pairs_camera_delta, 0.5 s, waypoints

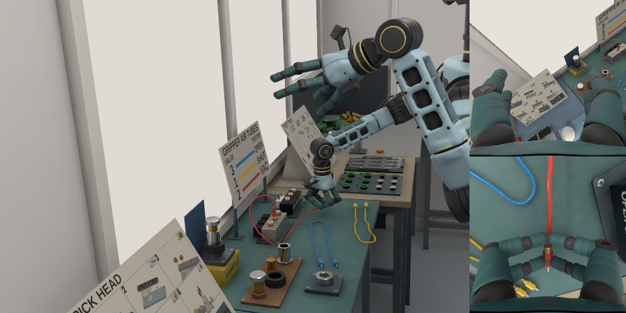R 311 186 1870, 6 96 28, -67 -17 72, 0, tips 19 -6 110, 19 8 110, -19 10 108, -19 -10 108. L 130 -123 1049, -69 37 62, 71 18 68, 112, tips 19 66 131, 19 -66 131, -19 -66 131, -19 66 131. Base. Camera 737, -7 -96 -27

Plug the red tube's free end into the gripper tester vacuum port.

R: position x=-1 y=-5 z=-1 rotation rx=-0.4 ry=+0.2 rz=+0.3 grip=+1 thumb thumb_x=+0 thumb_y=+8 thumb_z=-7 index index_x=+0 index_y=-13 index_z=-10 middle middle_x=+0 middle_y=-9 middle_z=-6 ring ring_x=+0 ring_y=+10 ring_z=-6 | L: position x=+0 y=+0 z=+0 rotation rx=+0.0 ry=+0.0 rz=+0.1 | base forward=+0 left=+0 turn_left=+0.0
